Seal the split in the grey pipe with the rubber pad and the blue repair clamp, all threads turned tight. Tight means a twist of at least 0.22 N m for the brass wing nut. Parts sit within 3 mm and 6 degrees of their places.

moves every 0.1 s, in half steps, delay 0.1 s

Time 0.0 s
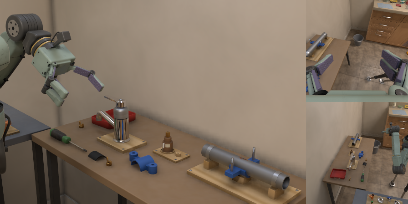C519 R459581493567557452444495417120e364615547

hold
B502498502
B506491506
B511483513
B517475519
B521470523
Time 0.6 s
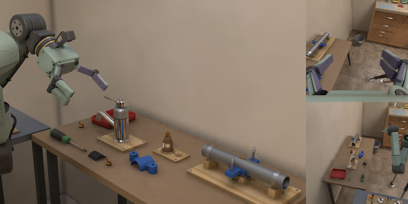C519 R464581496568557454447495415120e367615547

B524466526
B525464527
B525464528
B523467526
B520471522
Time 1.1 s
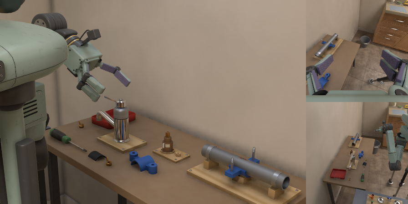C519 R479581505573557461456495410120e377615546

B516477517
B511484513
B505492507
hold
hold
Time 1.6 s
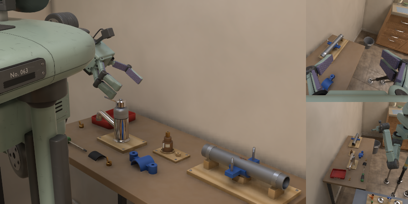C519 R485581509574557464460495409120e381615546

hold
hold
R491502523
R482504545502498502495
R482516553510490521500
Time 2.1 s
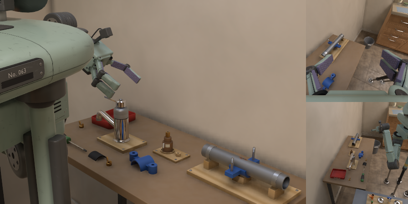C519 R483582514574557465460495408119e381617545

R485530550522482540489
R485538550526476547500
R482542553527470545491
R479546555529468543500
R477552558526466541485
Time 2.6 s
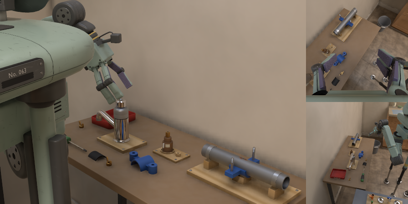C519 R478592529550586496483505402101e377594541

R468564569516460530500
R460574577506458518481
R453582582501456513500
R449584579500454508488
R445586572501454506500
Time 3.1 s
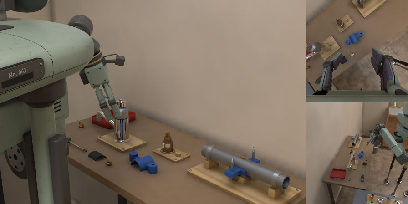C519 R467612549530594517520511403076e368594533

R441586569499454504500
R440586564495456497500
R442586559492458488500
R448580548493464484500
R459572538495470485500
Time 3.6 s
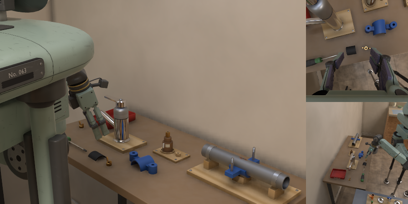C519 R452635566527594522556504417072e357610521

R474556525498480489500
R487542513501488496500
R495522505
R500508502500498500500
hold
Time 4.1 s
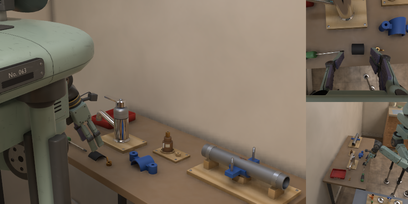C519 R448645569528593524564500424072e355617515

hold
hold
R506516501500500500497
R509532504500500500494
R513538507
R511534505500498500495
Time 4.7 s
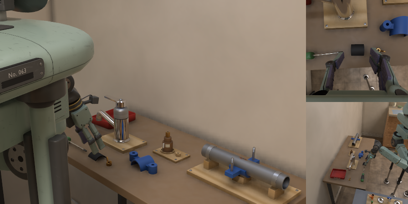C519 R450649570528593524565500424066e356620516

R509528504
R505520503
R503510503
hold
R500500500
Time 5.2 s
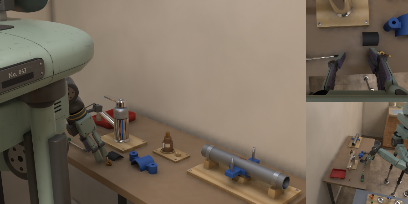C519 R452655571528593524565500424064e356622517

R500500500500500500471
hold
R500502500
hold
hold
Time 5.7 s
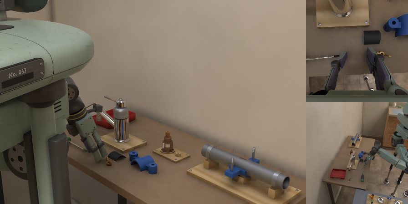C519 R452655571528593524565500424046e356622517

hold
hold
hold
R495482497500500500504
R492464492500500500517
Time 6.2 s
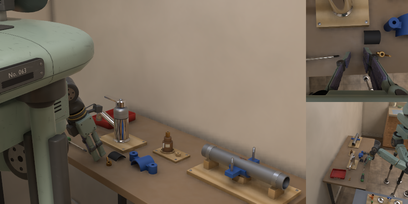C519 R451654571528593524565500424036e356621517

R503458488
R523464489500498500516
R549480493
R564496498500496500503
R557502501
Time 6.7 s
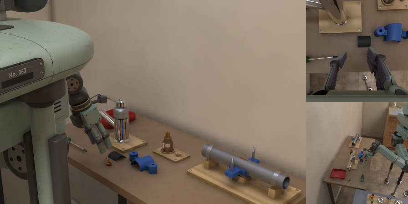C519 R460647569528593525567500425061e361615525

R541502501500498498500
R520502500
hold
R502500498
hold
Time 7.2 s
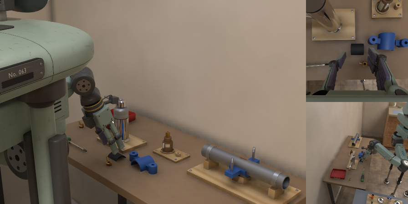C519 R465647569528593525567500426061e364614530

R500500500
hold
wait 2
R507520506
R512538511500500502496
R512538511
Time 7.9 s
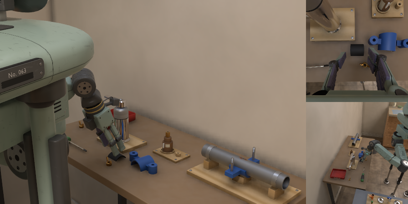C519 R467651570528593525567500426061e365616531

R509528506500500500474
R503516503
R502506502
hold
hold
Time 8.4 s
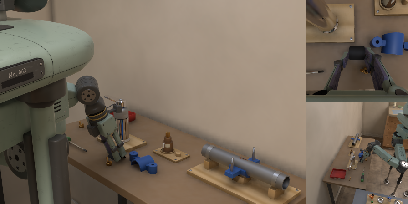C519 R468655571528593525567500426041e366617531

hold
hold
R501474494e503492505
R507446487502500502500
R524426477505498507500
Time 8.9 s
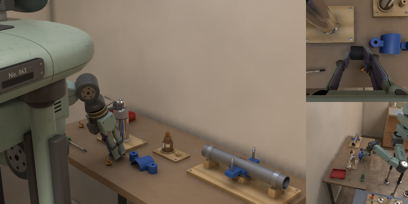C519 R468649569527593525567501426036e367615533

R542420466506498512500
R560426462506498510500
R568436462505498507500
R576444462
R584448462500500498500
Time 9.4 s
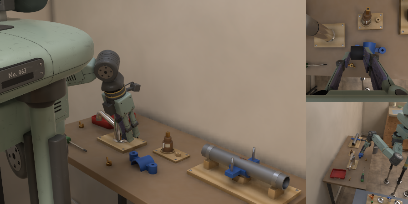C519 R484630559520593530568509428036e385594547

R588458462499502494500
R594464464496502491500
R594472466494502490500e589478532
R596476464496502491500e590480528
R599478463496502491500e593480523
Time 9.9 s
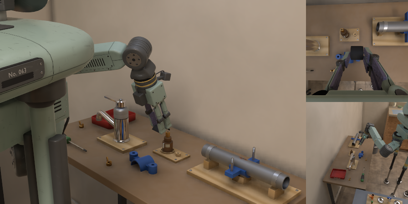C519 R510621549526593527568502427036e409584556

R596484464496502491500
R598490467496502491500
R601494463496502491500
R599498461495502493500
R597502462
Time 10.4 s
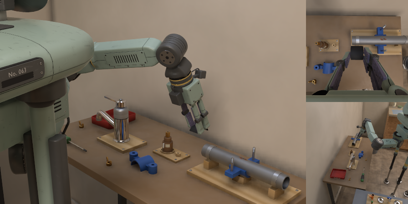C519 R536618539532592522567495426036e434580559

R597510462500502500500
R592518463502500502500
R583528467503500505500
R567536474505500507500e584508480
R544538485
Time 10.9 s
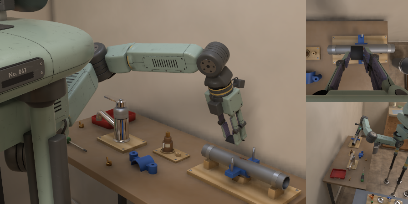C519 R560624529528593524567499426037e461578553

R524534495502498502500
R510522502502498500500
hold
hold
R500500500
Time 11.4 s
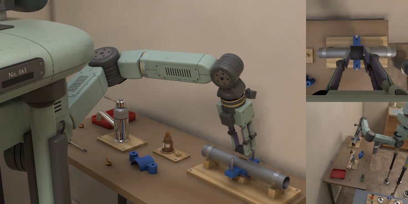C519 R563629528527593525568500426037e465580553

hold
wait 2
R498516502
R500530502
R500534500500498500500
R500528500
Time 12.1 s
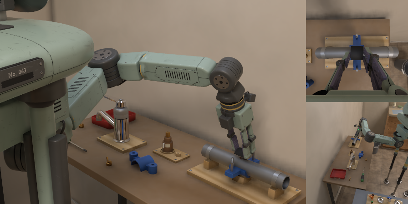C519 R563633529527593525568500426037e465582553

R500522500
R500514500
R500508500
R500502500500500500510
hold
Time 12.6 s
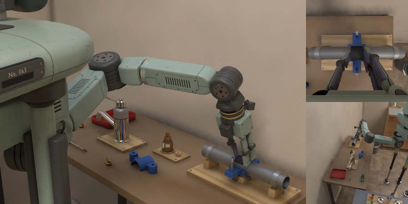C519 R563637529527593525568500427037e466583554

hold
hold
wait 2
R500500500500500500509
R500496500500500500516
R500476500
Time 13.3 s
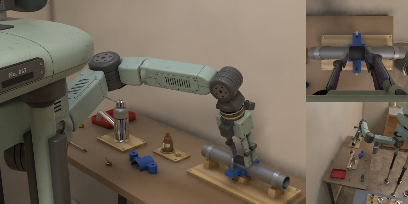C519 R563637529527593525568500427048e466583554

R500456500500500500517
R498452500
R500462500
R500480500
hold
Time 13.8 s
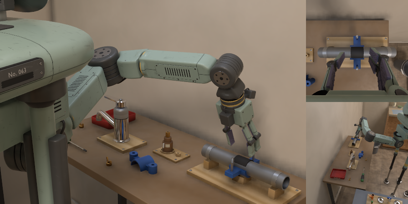C519 R563627529527593525568500427067e465578552

R500500500
hold
R498498502
R481484510
R461470520498496500503
R437462533493478496500
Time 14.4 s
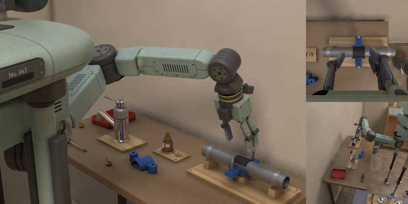C519 R559624531527593525569500428069e461577553

R417460543487458493505
R404464542485446493500
R399472539485442493504e410492508
R396482536489440495500e411494505
R390492533492438498504
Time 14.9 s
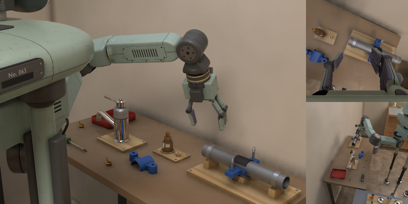C519 R534615542522594526594487467077e437574556

R391506527494438499500
R395522519494440501500
R402544517496440501500
R410562517498440502500
R429572515502444511500e478502497
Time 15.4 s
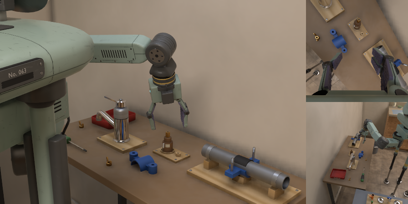C519 R507623548507595530596486523081e416573554

R448576513504446519500
R467572511507454522500
R477562511509462523500
R484550509506474518500
R490540506504484511500
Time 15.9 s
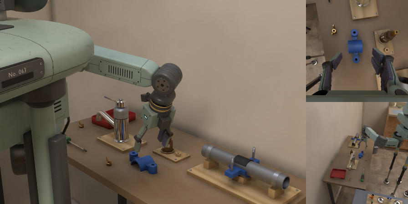C519 R497641551477592533581499558081e425571555

R495524503503492505500
hold
hold
R500500500
hold
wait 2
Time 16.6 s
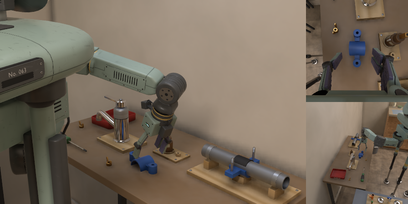C519 R496645551474591534579500561081e427572555

R497520505500502500496
R491538512500502500493
R489538514
R493526511500500500465
R497514505
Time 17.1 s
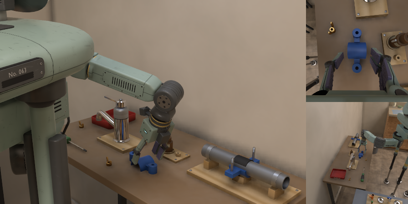C519 R495652554474591534580500560071e426575557

R500506502
hold
hold
R505470495498502498500
R513438489497508495500
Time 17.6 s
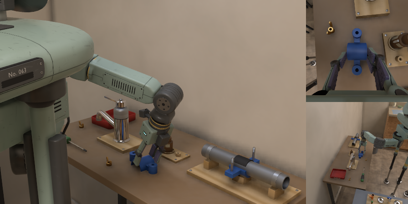C519 R495651554475591533580500560056e425575556

R522418486495522485500e462482487
R530414486492538474500e437498488
R540412486492548470500e439508490
R553414485496552474500e468512497
R572416481499556485500
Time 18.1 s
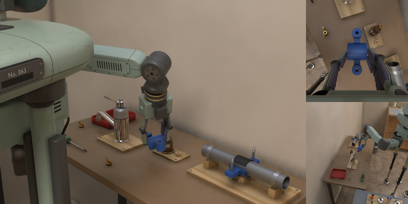C519 R505628550507595531594484529055e413574554

R589424479503558497500
R606436475506560501500
R611456470508558502500
R615474462510558500500
R616492456510558500500
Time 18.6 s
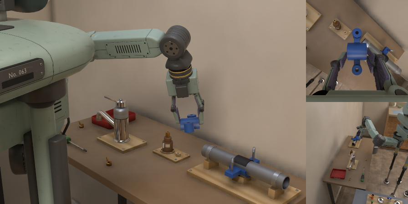C519 R532613542522594526595484474055e435571555

R611508451514558503500e612534505
R606522448517556508500e615544501
R591536453519548508500e597526489
R573540459520540504500
R547540474514528501500
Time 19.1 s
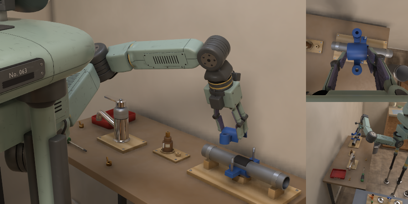C519 R559620529529592527573497432055e461578553

R525534487508514500500
R511520496
hold
R498500500500500500500
hold
hold
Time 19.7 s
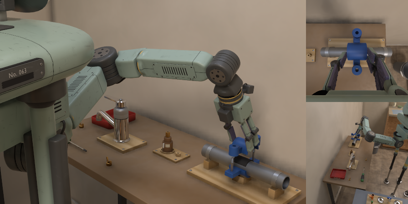C519 R562625527531591529568500427055e464579553

hold
R498508502
R497516503502500498500
R497518503
R498514500
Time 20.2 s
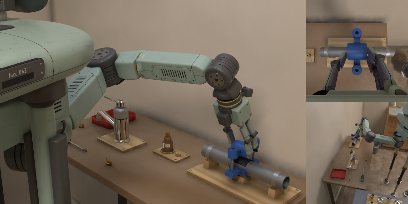C519 R562628528531590529568500427055e464581553

R500520500
R500528500
R500532500
R500530500
R498524498
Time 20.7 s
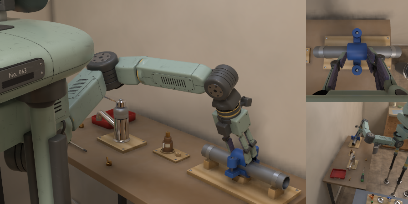C519 R562635528531590529568500427055e464584554

R498518498
R500508500
hold
hold
R500502500500500500514
hold
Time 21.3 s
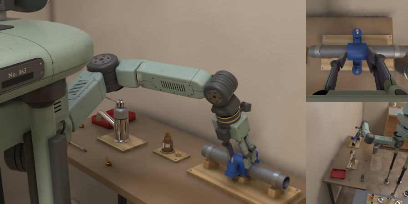C519 R562637528531590530568500427056e464585555

hold
hold
hold
hold
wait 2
R488472499500502502500
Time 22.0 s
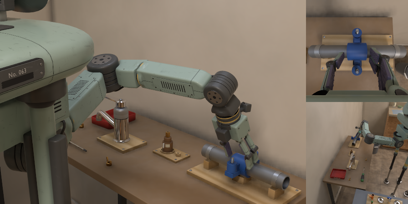C519 R562638528531590530569500427070e464585555

R473444502500506502495
R444432510499522504500
R421438521500542510491
R405448532506552512500e393504521
R396462536513554513486e390512516
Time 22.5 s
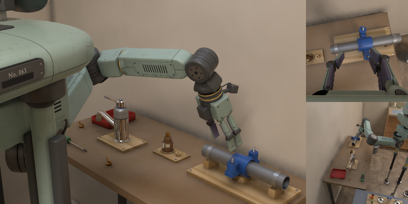C519 R545622532533592522546505411070e445581558

R389474539519554517500
R387484538520552519482
R387494538520550521500
R385500536521552523491
R381506535521552525500
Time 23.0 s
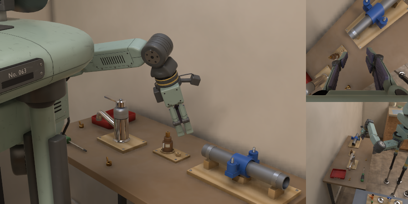C519 R515618542529592524497527404048e415585558

R383514535519552527496e400538480
R385522536518552529500e400530469
R390530535516552528500e394508452
R394540534508552530500
R396552534499552533500e415520450
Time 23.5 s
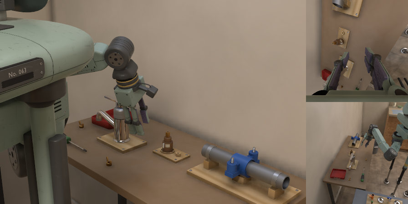C519 R484625552519595526445532423044e387592548

R411560531487550530500e436516457
R422564528479548528500e458520470
R442564522476544523500e477510483
R460562516477536519500e495502495
R478552507483524513500e502508502
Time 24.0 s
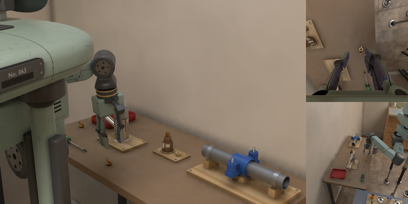C519 R466641558503600505413505450044e376596541

R491540504490512506500e503514505
R497522503495504503500
hold
R500500498
hold
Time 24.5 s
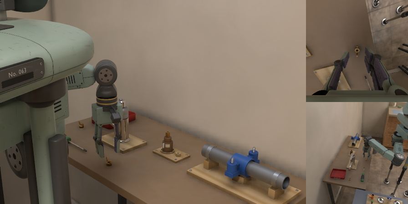C519 R465647559500600499411500455044e377598542

R500500500
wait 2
R500516500502502500495
R500530500502504500493
R500534500
R500528500
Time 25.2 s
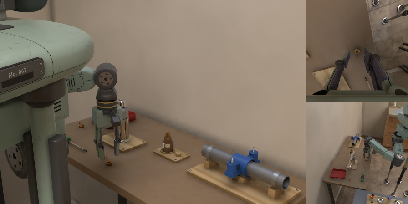C519 R465651559500600500410500457037e376601542

R500524500
R500520500
R500512500
hold
hold
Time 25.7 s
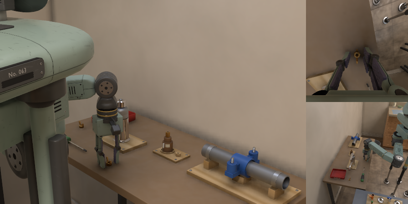C519 R465656559500600500410500457037e376603542

R500500500500500500470
hold
hold
hold
hold
hold
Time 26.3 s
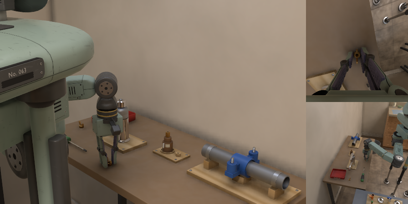C519 R465656559500600500410500457017e376603542

hold
hold
hold
hold
R506470499
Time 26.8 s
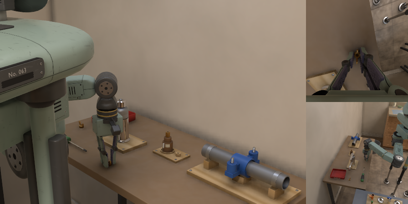C519 R465656559500600500410500457015e376603542

R517438498504498499500
R540416497516488491500
R564410496528476484500
R585414495532472476500
R599426496529474472500
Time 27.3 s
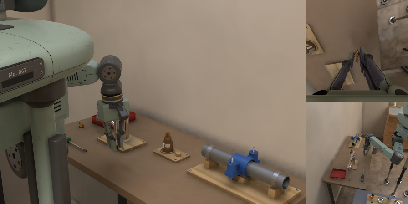C519 R475637558507598516416515447015e383590545

R610438496519474469500
R614450495506474473500
R621458492497474477500
R621466490492476480500
R623472489490476481500e606486532
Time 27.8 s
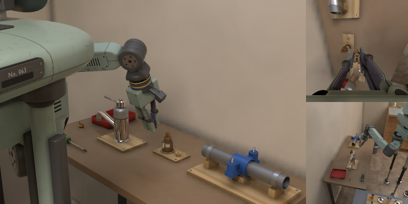C519 R506623556524593528438537431015e406579554

R624478487490476481500e607488524
R623486483490476481500
R624490479487476483500
R624496477482476488500
R623504474478474497500
